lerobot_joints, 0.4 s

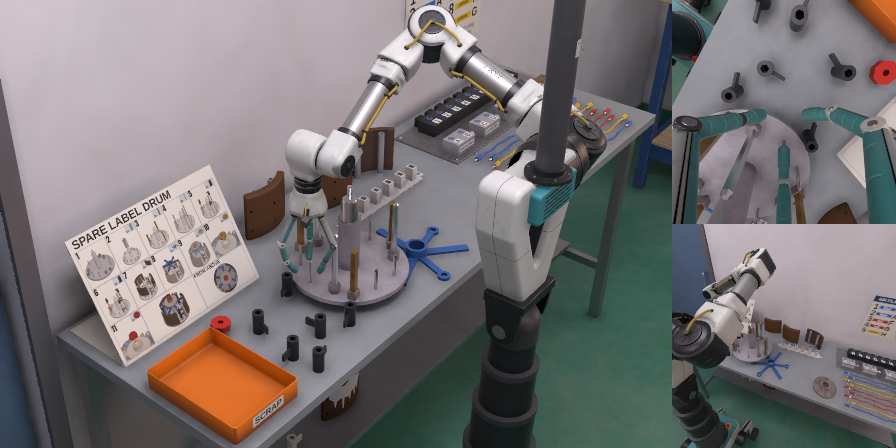R joints 116 3 -118 109 107 -59 88, 462 121 153, 1 0 -100, 99 12 1, 48, tips 0 -30 200, 27 15 200, -26 15 200. Torso joints 400. Base. Camera -708 1463 1463, 52 -64 -56, -77 -63 1
{"j1.pos": 115.9, "j2.pos": 3.0, "j3.pos": -117.7, "j4.pos": 108.8, "j5.pos": 107.2, "j6.pos": -59.2, "j7.pos": 88.2, "grip.pos": 28, "thumb_x.pos": 0.0, "thumb_y.pos": -30.3, "thumb_z.pos": 199.7, "index_x.pos": 26.5, "index_y.pos": 15.0, "index_z.pos": 199.9, "middle_x.pos": -26.4, "middle_y.pos": 15.2, "middle_z.pos": 199.5, "t1.pos": 400.1, "forward.pos": 0.0, "left.pos": 0.0, "turn_left.pos": 0.0}

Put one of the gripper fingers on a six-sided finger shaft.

{"j1.pos": 112.9, "j2.pos": -4.2, "j3.pos": -122.1, "j4.pos": 113.2, "j5.pos": 99.5, "j6.pos": -51.6, "j7.pos": 102.9, "grip.pos": 28, "thumb_x.pos": 0.0, "thumb_y.pos": -30.5, "thumb_z.pos": 199.8, "index_x.pos": 26.6, "index_y.pos": 15.0, "index_z.pos": 199.8, "middle_x.pos": -26.5, "middle_y.pos": 15.3, "middle_z.pos": 199.5, "t1.pos": 399.8, "forward.pos": 0.0, "left.pos": 0.1, "turn_left.pos": 0.0}
